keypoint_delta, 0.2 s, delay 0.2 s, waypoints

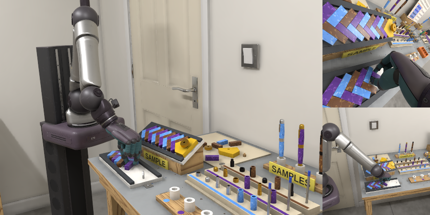R -115 405 1038, 0 100 0, 94 0 -33, 4, tips 15 34 124, 15 60 126, 6 45 62, -10 43 56, -22 42 51. Base. Camera 1295, -1 22 98, 100 4 0

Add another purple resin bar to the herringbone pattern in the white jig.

R500500500493501504507501499t500495500i499505500m500499504r500498504l500499503 B500499500
